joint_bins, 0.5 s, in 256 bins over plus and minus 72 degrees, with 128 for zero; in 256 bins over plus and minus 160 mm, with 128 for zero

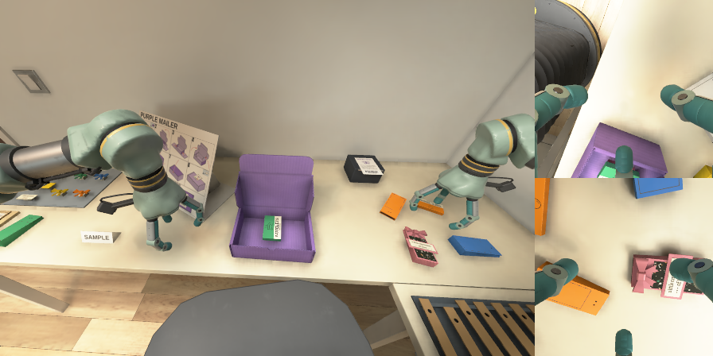R joints 106 84 -99 97 -127 119 24, 385 -544 102, 0 1 -100, -63 78 1, 91, tips 0 -53 146, 46 27 147, -46 27 147. L joints 96 44 -81 126 -120 121 87, 387 176 140, 0 0 -100, 71 71 0, 73, tips 0 45 147, 38 -22 146, -39 -22 146. Torso joints 270. Base. Head -7 40. Camera 109 -11 514, 76 -9 -65, -12 -99 0

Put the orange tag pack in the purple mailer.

127 117 122 93 133 120 73 163 128 128 128 128 128 128 128 128 128 128 128 128 128 128 128 128 132 128 128 128 128 128 128 128 128 128 128 128 128 128 128 128
